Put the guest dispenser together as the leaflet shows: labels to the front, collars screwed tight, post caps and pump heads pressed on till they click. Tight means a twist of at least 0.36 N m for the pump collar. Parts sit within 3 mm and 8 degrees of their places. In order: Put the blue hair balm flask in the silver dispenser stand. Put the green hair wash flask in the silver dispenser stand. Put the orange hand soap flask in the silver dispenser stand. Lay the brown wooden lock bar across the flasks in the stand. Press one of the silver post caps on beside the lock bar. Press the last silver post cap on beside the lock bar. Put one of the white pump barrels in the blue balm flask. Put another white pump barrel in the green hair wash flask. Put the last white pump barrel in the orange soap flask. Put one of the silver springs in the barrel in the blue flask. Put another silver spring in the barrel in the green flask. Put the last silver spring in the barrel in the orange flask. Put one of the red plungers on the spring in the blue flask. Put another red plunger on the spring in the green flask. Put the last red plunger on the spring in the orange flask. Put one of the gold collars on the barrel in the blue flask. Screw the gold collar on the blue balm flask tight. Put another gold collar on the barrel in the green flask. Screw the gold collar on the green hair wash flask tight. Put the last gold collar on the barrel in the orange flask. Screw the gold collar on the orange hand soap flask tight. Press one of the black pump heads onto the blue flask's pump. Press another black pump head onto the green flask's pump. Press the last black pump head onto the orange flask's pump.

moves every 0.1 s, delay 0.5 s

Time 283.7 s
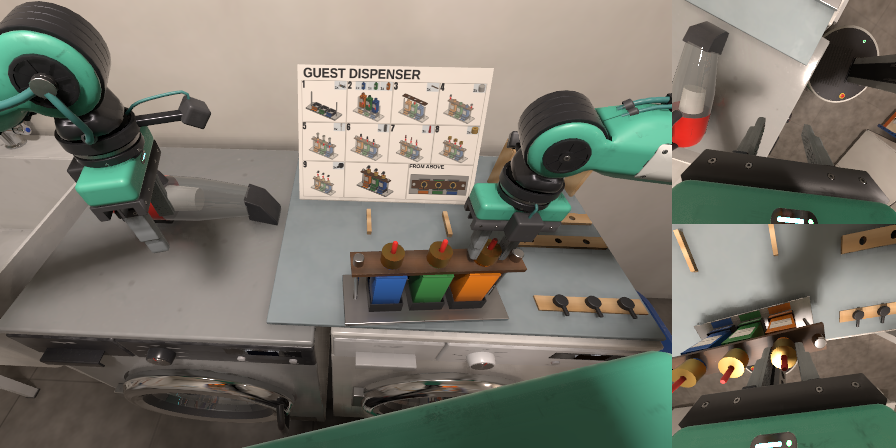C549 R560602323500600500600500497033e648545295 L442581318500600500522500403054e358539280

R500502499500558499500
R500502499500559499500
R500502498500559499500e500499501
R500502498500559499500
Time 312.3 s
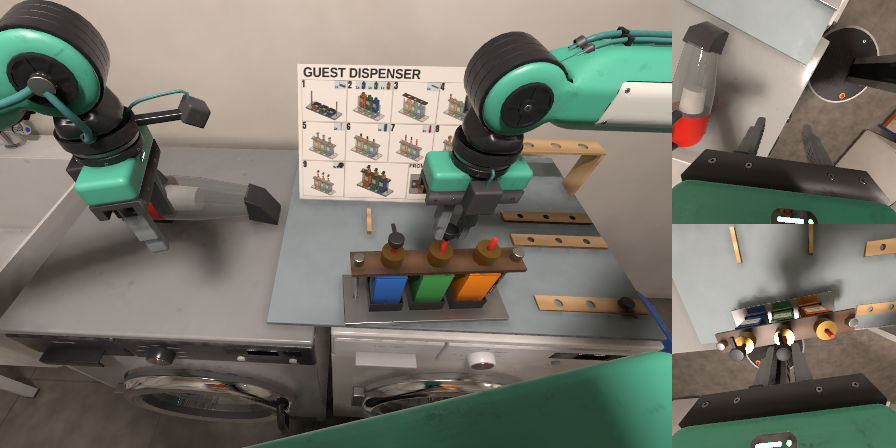C549 R541588322501600500600499503022e633536314 L442581318500600500522500403054e358539280

R501505499
R500507499
R500509498
R500510498
R500511499
R500512499
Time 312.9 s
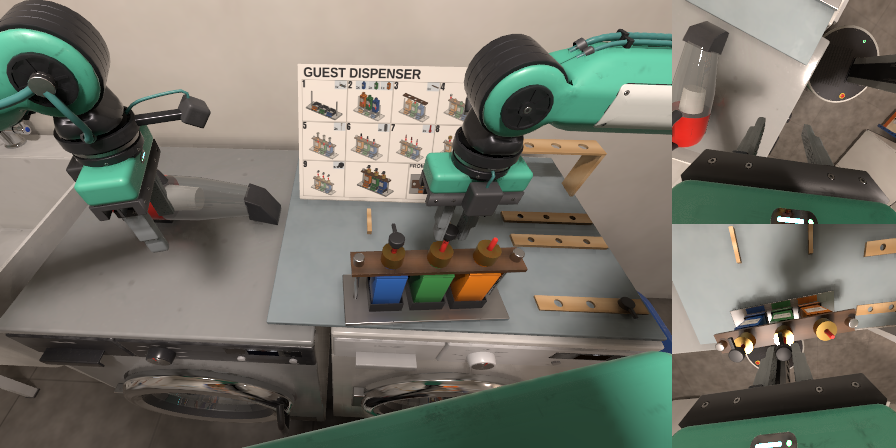C549 R541588322501600500600499504022e633537313 L442581318500600500522500403054e358539280

R500509499
hold
hold
hold
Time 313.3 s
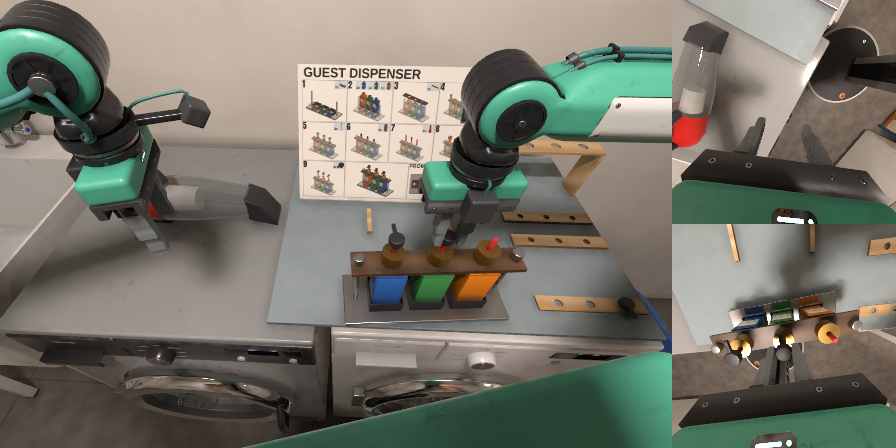C549 R541591322501600500600499504022e633538314 L442581318500600500522500403054e358539280

hold
hold
hold
R502506499
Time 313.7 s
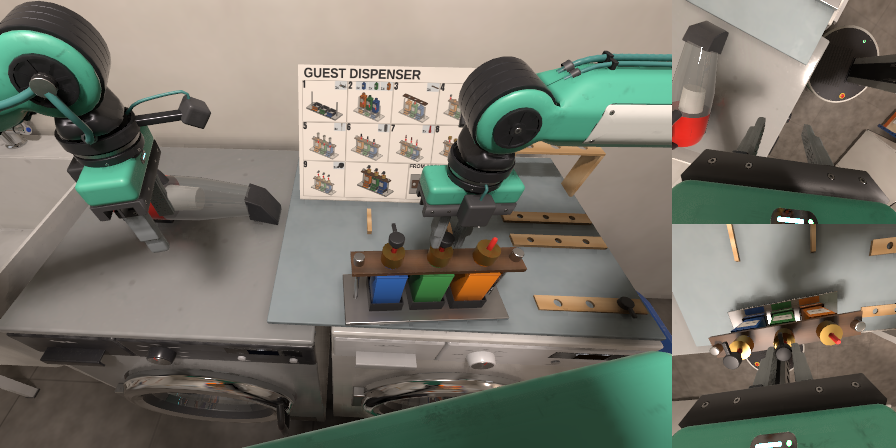C549 R541593322500600501600500504022e633539315 L442581318500600500522500403054e358539280

R502505499
R501503499
R501500498500500500500
R500499498
R500498499
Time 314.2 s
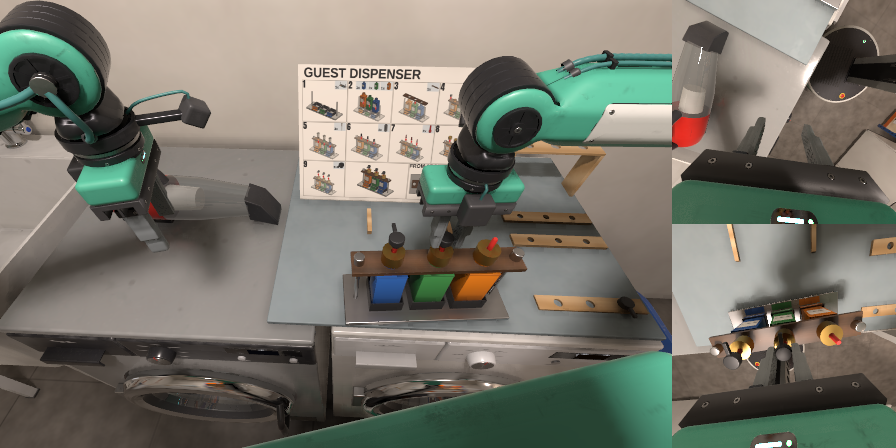C549 R541593322500600501600500504022e633539314 L442581318500600500522500403054e358539280

hold
hold
hold
R500499499500500500516
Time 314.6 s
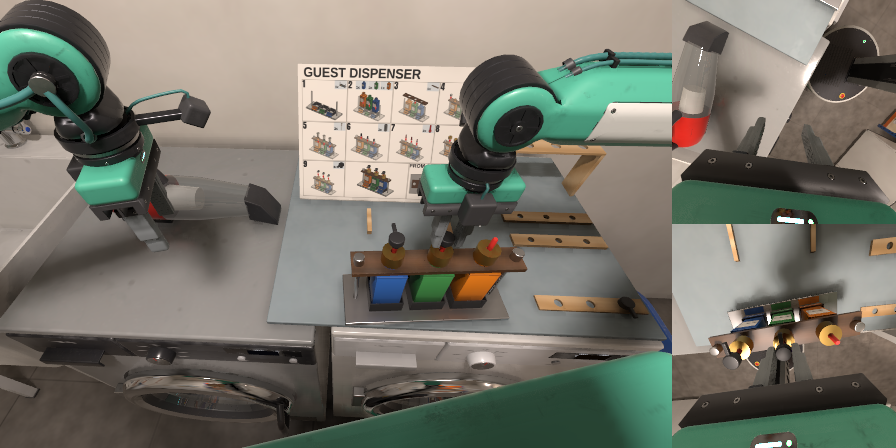C549 R541592322500600500600500504022e633539314 L442581318500600500522500403054e358539280

hold
hold
hold
R500498498
R500494498
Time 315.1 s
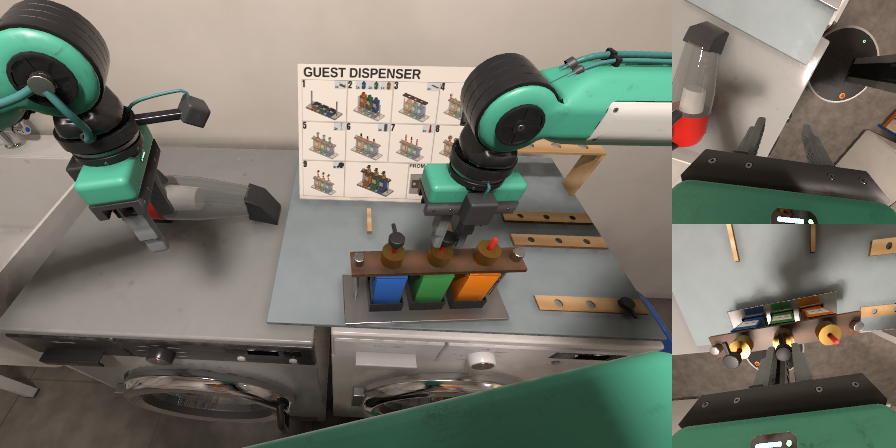C549 R541592322500600500600500504022e633539314 L442581318500600500522500403054e358539280

R505484498500501500500e503493494
R513471499500502500500e509490486
R519470498500511500500
R521481498500525500500
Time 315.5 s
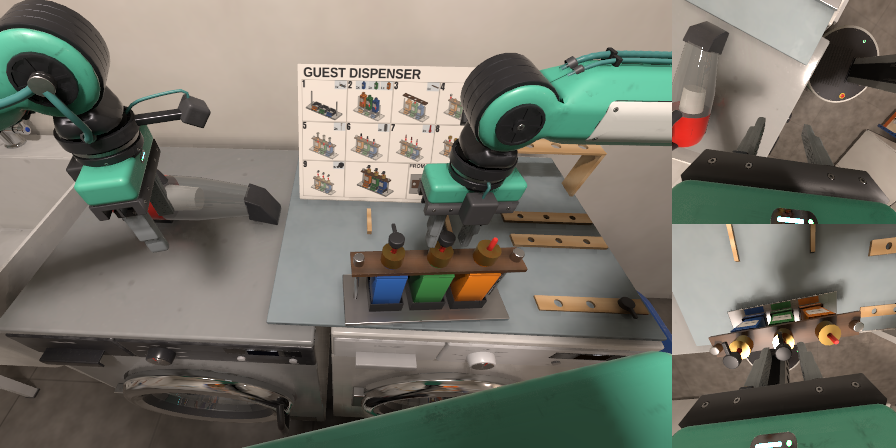C549 R541592322500600500600500504038e633539314 L442581318500600500522500403054e358539280

R526493498500535500500
R533499498500538499500
R538500497500538499500
R540500496500538500500
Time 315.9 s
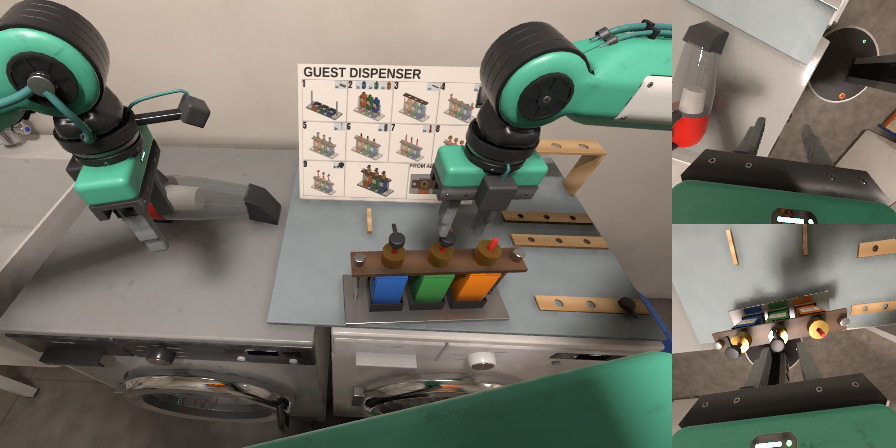C549 R545584321500600500600500501038e636536310 L442581318500600500522500403054e358539279

R540500496500539500500
R539502497500539499500
R539504498499539499500
R539507498499538499500
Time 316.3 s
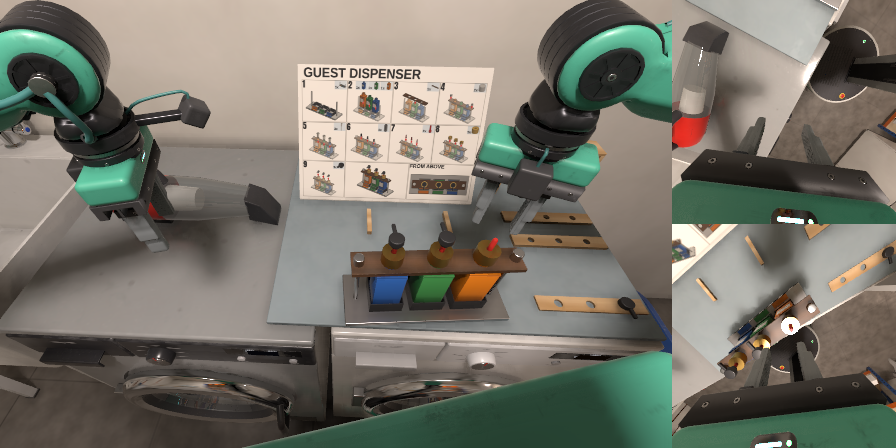C549 R557581321500600500588500453038e644539299 L442581318500600500522500403054e358539279

R539510497500538499500
R539513496500538499500
R539517496500539499500e506523461
R539521497500539499500e504525462
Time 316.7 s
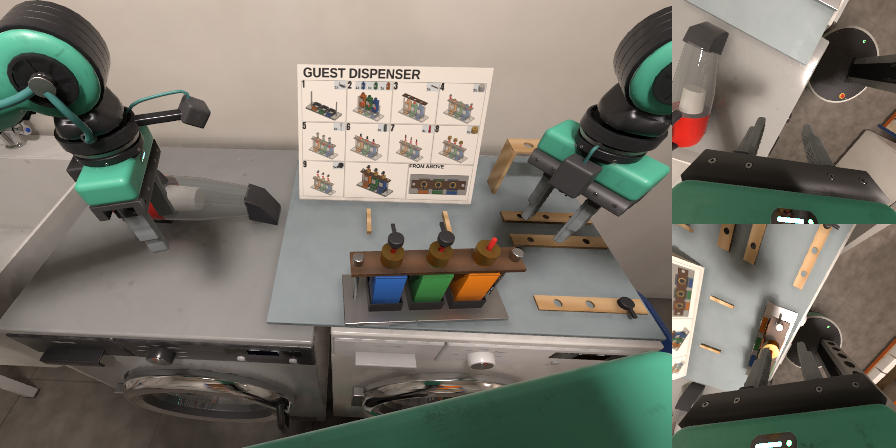C549 R573582320500600500549501413038e654549282 L442581318500600500522500403054e358539280

R539525498500538499500
R539529497500538499500
R539533496500538499500
R539534496500538499500e497513465
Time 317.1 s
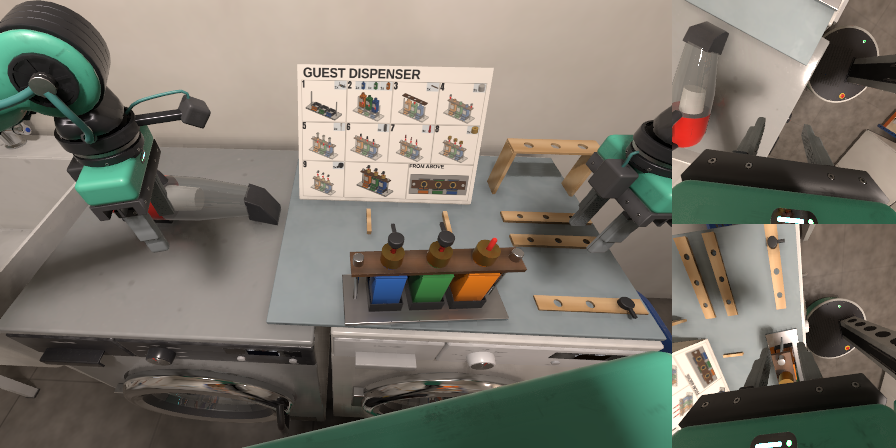C549 R590587320499600500494500400038e659558265 L442581318500600500522500403054e358539280

R539535497500538499500e496512470
R538535497500539499500e496509473
R538535497500539499500e496507476
R538534497501538499500e495506481
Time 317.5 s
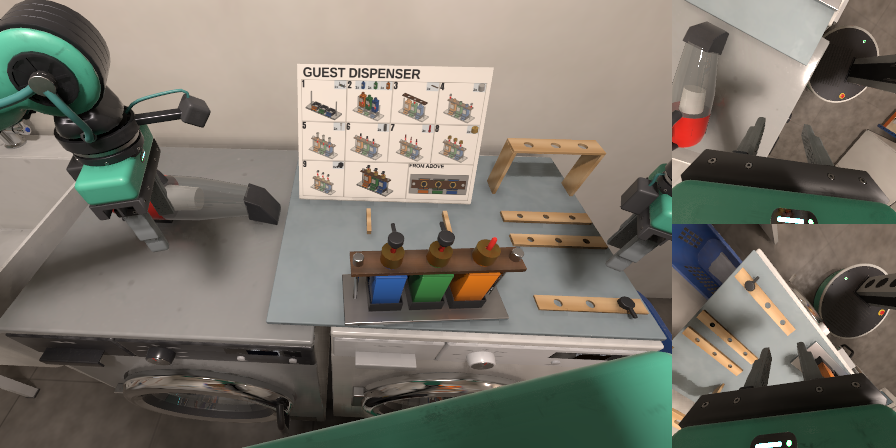C549 R607598319499600500441500419038e660566248 L442581318500600500522500403054e358539280

R531531497501530499500e497503484
R519525497500518500500e498503493
R508517498500508500500
R502508500
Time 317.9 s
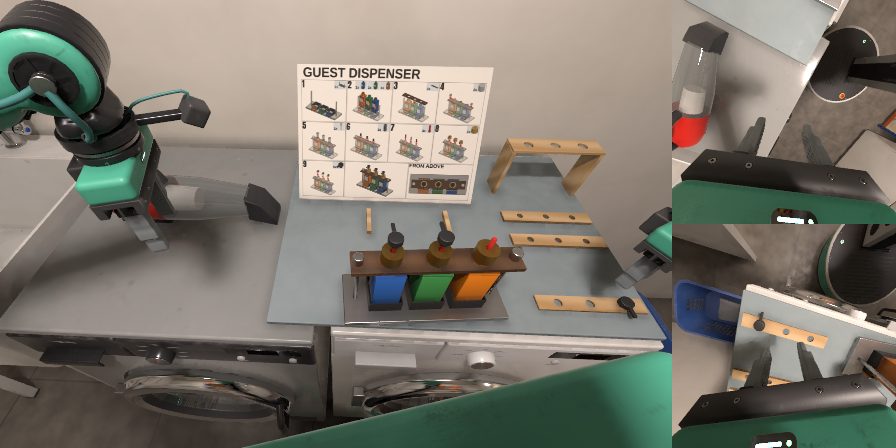C549 R624614318499600499407499464038e658571234 L442581318500600500522500403054e358539280

R499503499
hold
hold
hold
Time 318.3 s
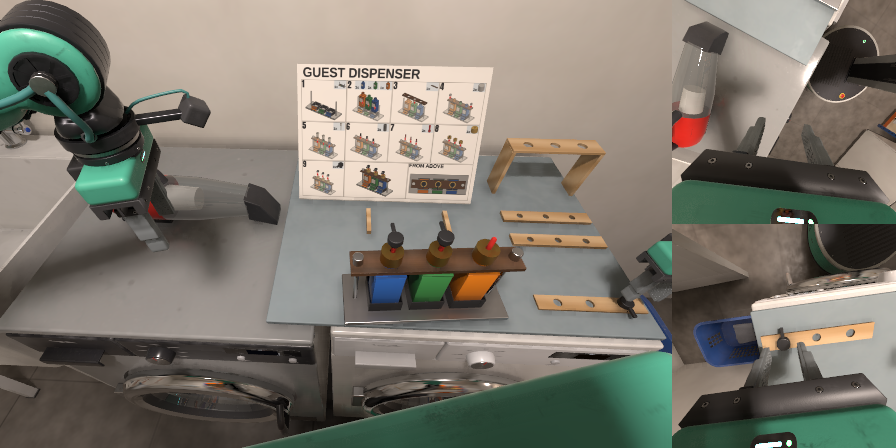C549 R635626318499600500400499501038e657573227 L442581318500600500522500403054e358539280

hold
hold
hold
hold
R499498499
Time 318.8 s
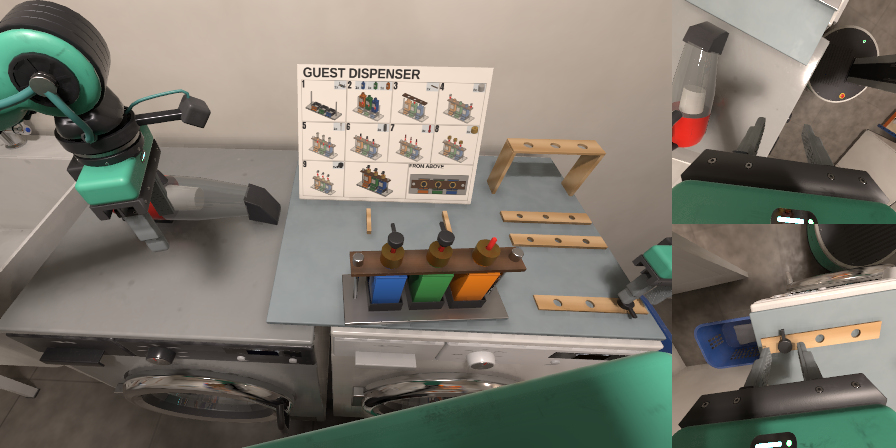C549 R635628318500600500400500502038e657574227 L442581318500600500522500403054e358539280

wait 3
R499503501500502500500
R499509502500503499500
R499515502
R499517501
R500512500501501500500
R499506499
hold
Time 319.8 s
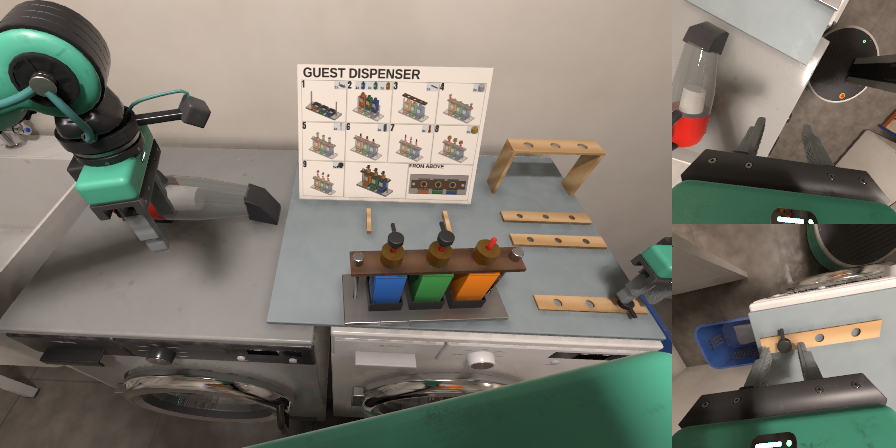C549 R635629319500600500400500503038e657573228 L442581318500600500522500403054e358539280

hold
hold
R500499499500499500474
hold
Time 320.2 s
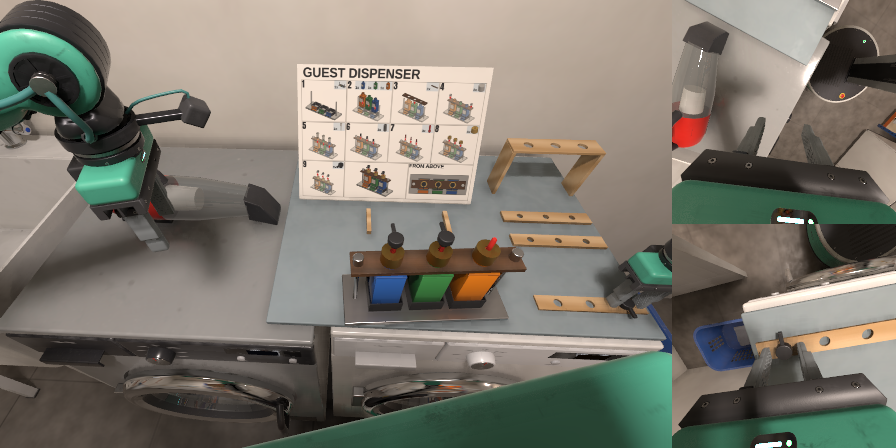C549 R635635319500600500400500505038e657572229 L442581318500600500522500403054e358539280

R499499499500500500500
R499499499
R499497499
R499493499e500502499
R494484499500494500500e500502502
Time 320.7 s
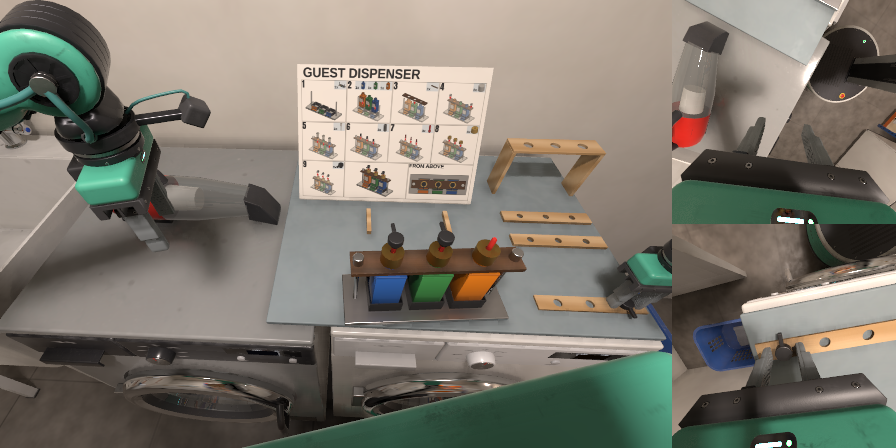C549 R635636319500600500400500505024e657572229 L442581318500600500522500403054e358539280

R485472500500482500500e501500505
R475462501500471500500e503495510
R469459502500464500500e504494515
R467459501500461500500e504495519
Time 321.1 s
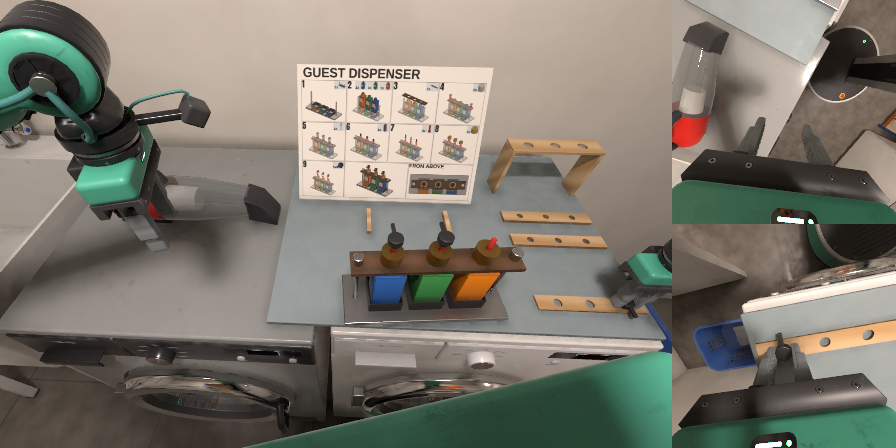C549 R635635319500600500400500505022e657572229 L442581318500600500522500403054e358539280

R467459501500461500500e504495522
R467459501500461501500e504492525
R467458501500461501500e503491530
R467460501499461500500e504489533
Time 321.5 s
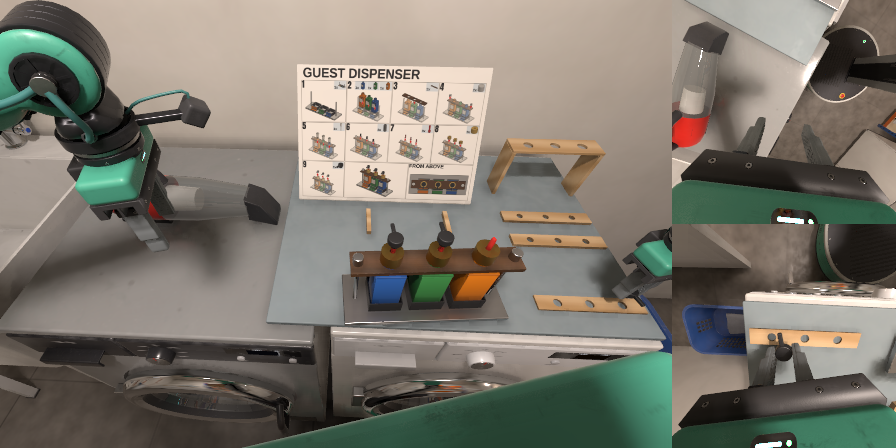C549 R628623320500600501403500475023e657572230 L442581318499600500522500403054e358539280

R467463501500461500500e502486534
R466468501500461501500e501487534
R467473501500461501500
R467480500500461500500
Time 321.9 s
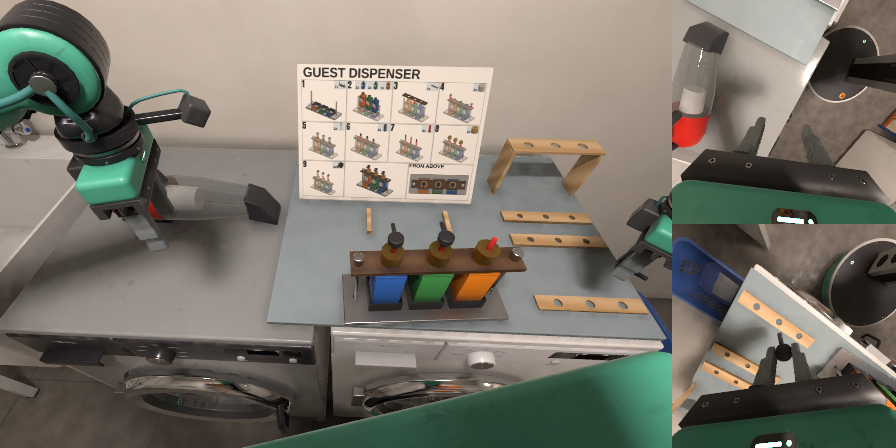C549 R614606320500600501433501426022e659570239 L442581318499600500522500403054e358539280

R467484500500461500500
R467488500500461501500
R467491500500461501500
R467494500500461500500
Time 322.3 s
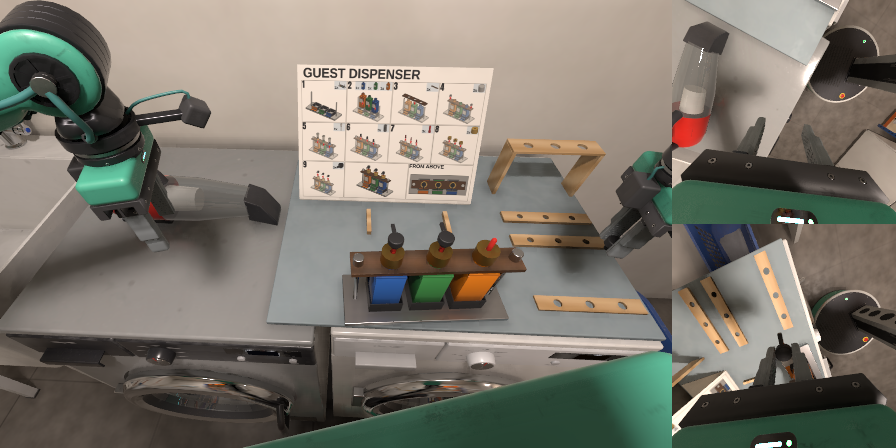C549 R601592321500600501484501401022e660565252 L442581318500600500522500403054e358539280

R467496501500461500500
R467498501500461501500
R467499500500461501500e488481531
R467499500500461501500
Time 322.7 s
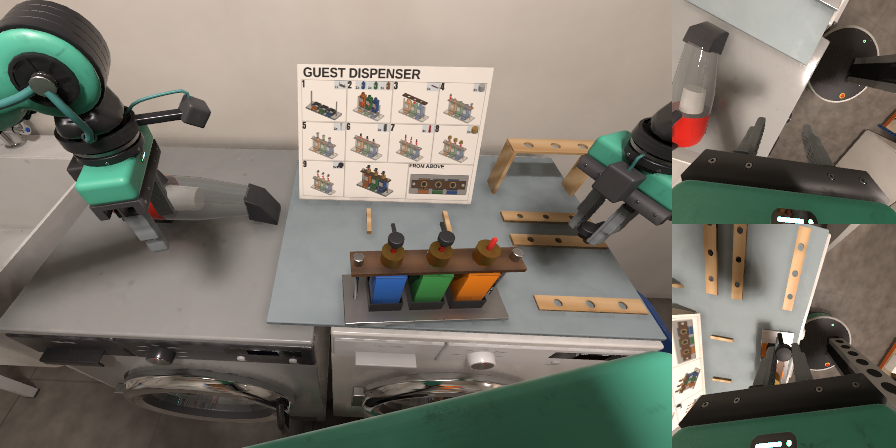C549 R587586321500600500541500409022e659558266 L442581318499600500522500403054e358539280

R468498500501461501500
R472502500500467501500
R481506500500477500500
R489507499500487500500
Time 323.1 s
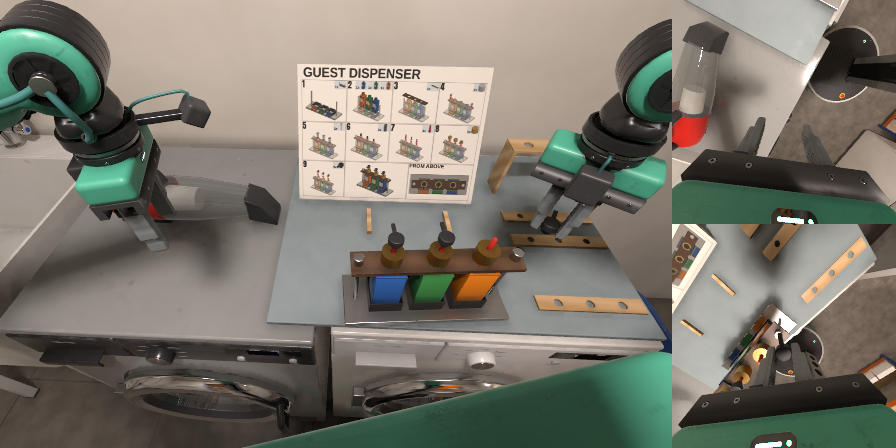C549 R573585322500600500584500446022e655551280 L442581318499600500522500403054e358539280

R496505498500494501500
R499502499
hold
hold
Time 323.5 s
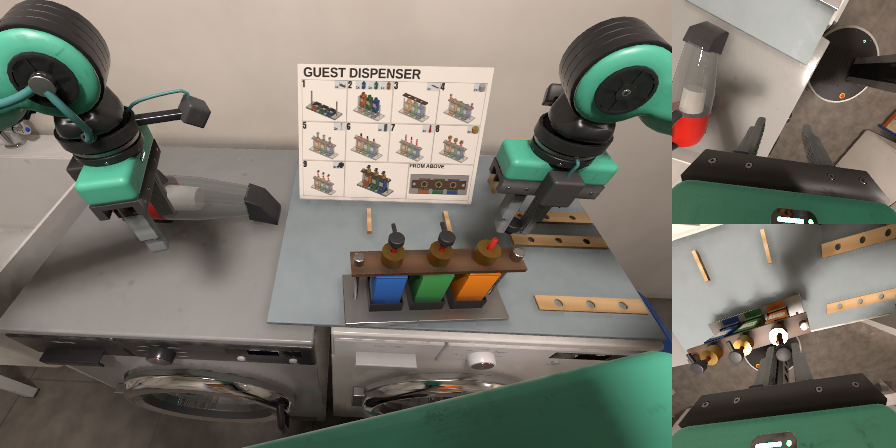C549 R561585322500600500600500495022e649543292 L442581318500600500522500403054e358539280

hold
hold
hold
hold
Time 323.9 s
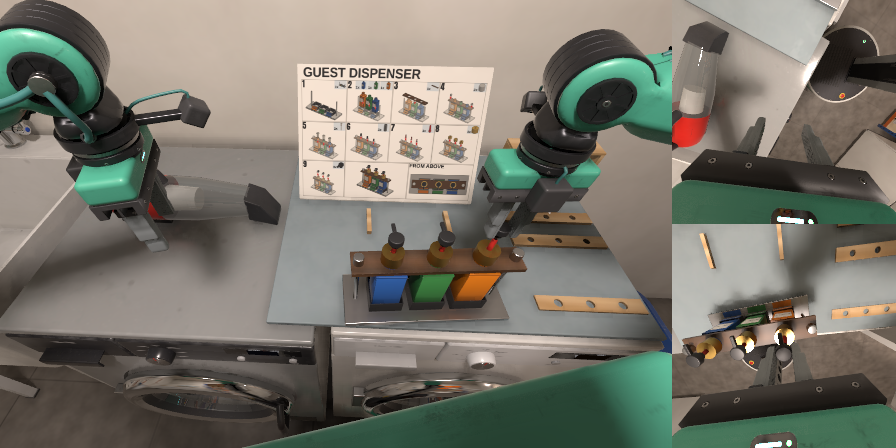C549 R559587322500600500600500504022e647543295 L442581318500600500522500403054e358539280

hold
R500501498501501500500
R501503498
R501505498
R500505498
R500506499
R500507499
R500509498
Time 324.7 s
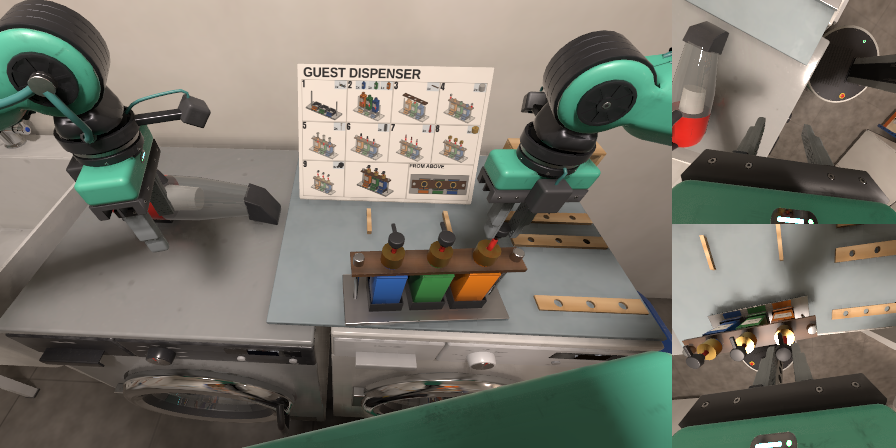C549 R559588322500600500600500503022e648543295 L442581318500600500522500403054e358539280

R500510498
R500512499
R500511499
hold
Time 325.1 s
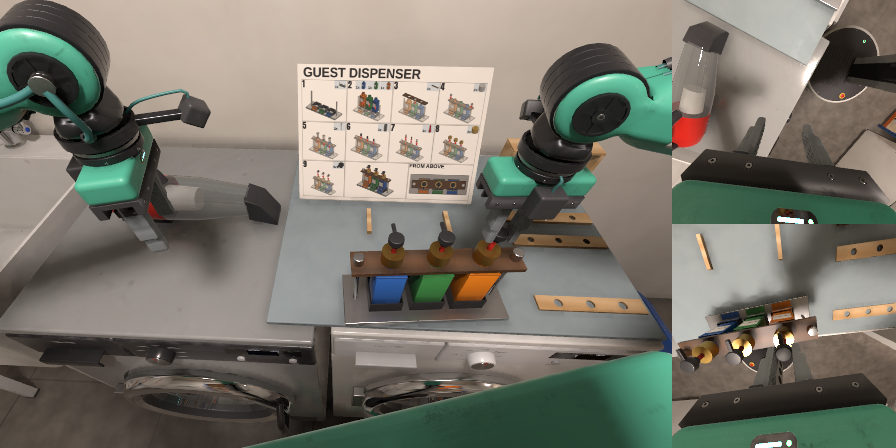C549 R560590322500600500600500502022e648544294 L442581318500600500522500403054e358539280

hold
hold
R501508498
R501506498
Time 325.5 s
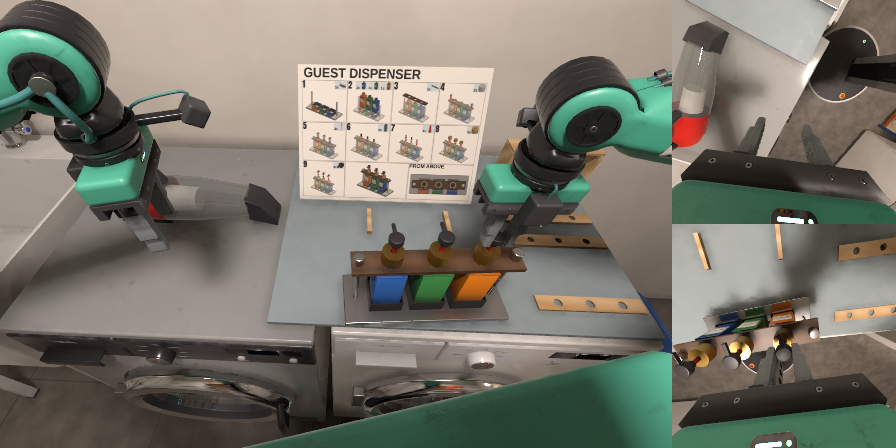C549 R560593323499600501600501502022e648546294 L442581318500600500522500403054e358539280

R501503498
R501501499
R500500499
R500499498
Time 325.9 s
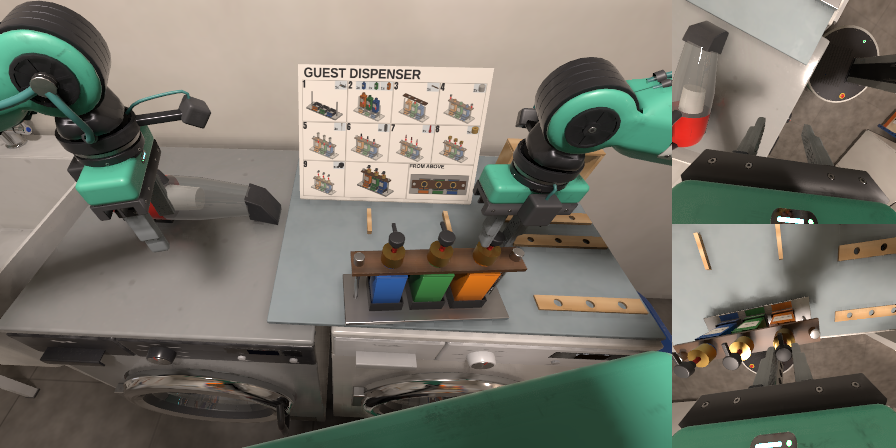C549 R560593323499600501600501502022e648546295 L442581318500600500522500403054e358539280

hold
hold
hold
hold
hold
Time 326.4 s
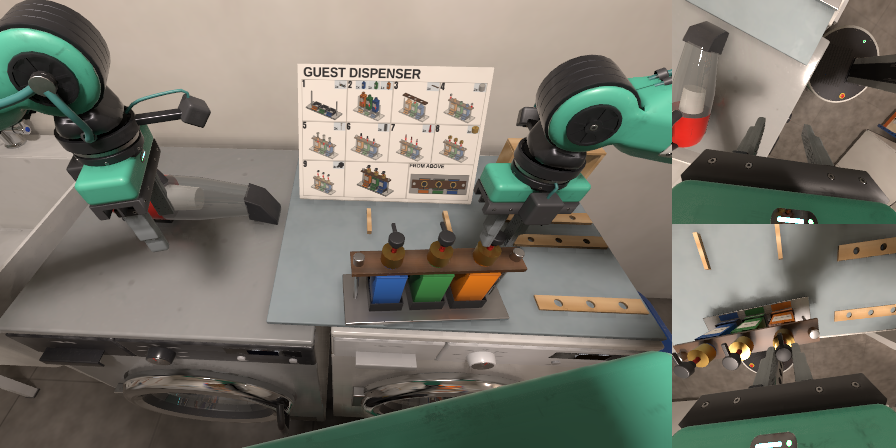C549 R560593323499600501600501502022e648545294 L442581318500600500522500403054e358539280

hold
hold
R500500499500500500514
R500500499500500500512
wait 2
R500498498
R500495498
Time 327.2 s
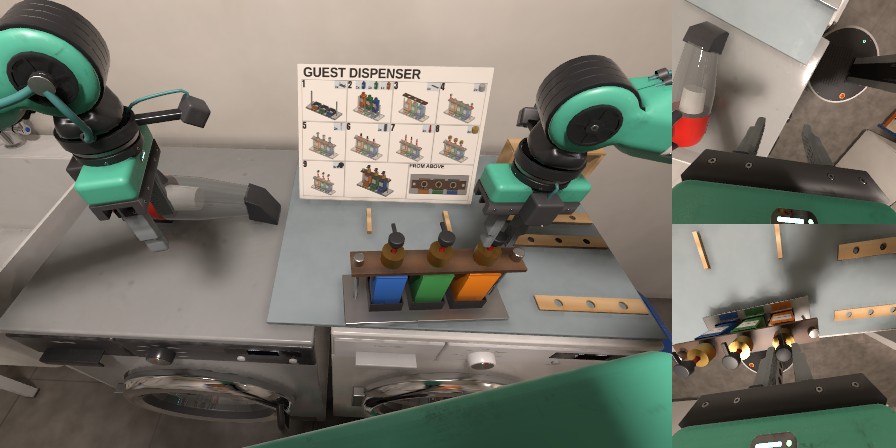C549 R560593322500600500600500502022e648545294 L442581318500600500522500403054e358539280

R506488499
R516478502
R530476504
R542485507
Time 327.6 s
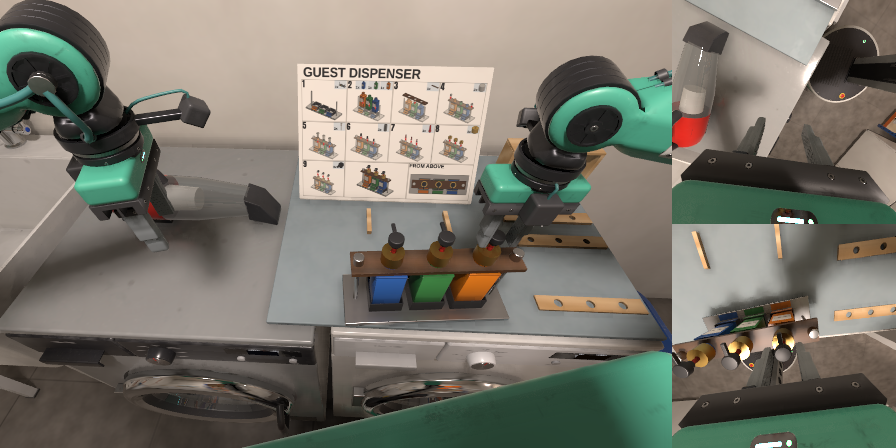C549 R560593322500600500600500502034e648546294 L442581318500600500522500403054e358539280

R549492508
R551495509500500499500
R550495509
R549495509
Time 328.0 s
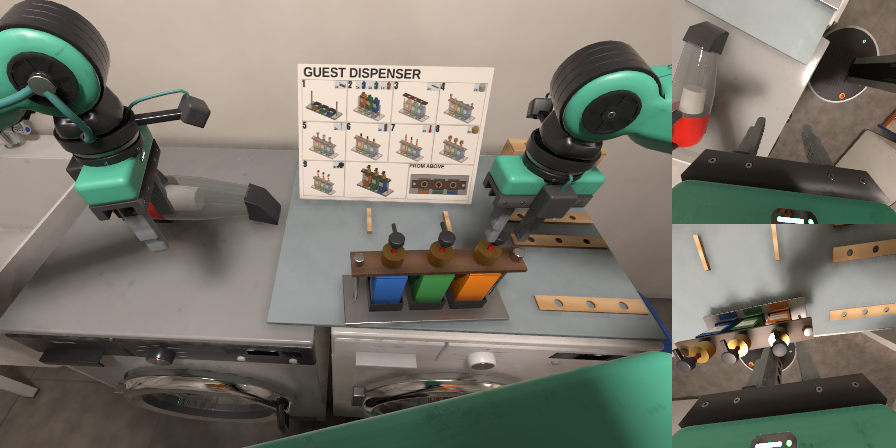C549 R563588323500600500600500502034e650546291 L442581318500600500522500403054e358539280

R544495507
R536496506
R525497504e501508491
R513498502
